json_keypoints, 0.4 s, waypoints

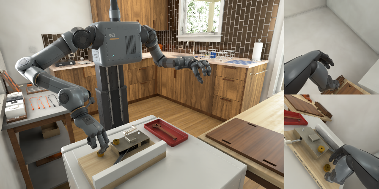R 473 -336 71, 2 0 -100, 96 29 2, 36, tips 17 20 124, 26 73 124, 6 73 124, -13 40 66. L 508 250 254, 70 -30 -65, -60 26 -76, 48, tips 17 -15 124, 26 -79 125, 6 -79 125, -13 -40 66. Camera 1046 -506 482, -78 53 -33, 57 82 -4
{"right": {"points": [470.8, -336.7, 191.0, 446.5, -344.6, 70.4, 500.5, -328.1, 71.7], "thumb": [16.8, 20.2, 123.9], "index": [25.9, 73.0, 124.5], "middle": [5.6, 73.5, 124.4], "ring": [-13.1, 40.2, 66.4]}, "left": {"points": [424.1, 285.7, 331.9, 487.8, 258.4, 228.3, 528.2, 241.1, 279.9], "thumb": [16.7, -14.6, 123.5], "index": [26.4, -78.8, 125.0], "middle": [5.6, -79.0, 124.7], "ring": [-13.1, -40.1, 66.4]}}

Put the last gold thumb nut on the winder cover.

{"right": {"points": [472.4, -333.1, 183.3, 447.9, -340.9, 62.7, 502.2, -324.4, 64.0], "thumb": [16.9, 20.3, 123.9], "index": [25.9, 72.3, 124.5], "middle": [5.6, 74.4, 124.3], "ring": [-13.2, 40.3, 66.1]}, "left": {"points": [424.2, 285.6, 331.8, 488.0, 258.3, 228.2, 528.4, 241.0, 279.8], "thumb": [16.6, -14.8, 123.5], "middle": [5.6, -78.9, 124.7], "ring": [-13.2, -40.1, 66.3]}}
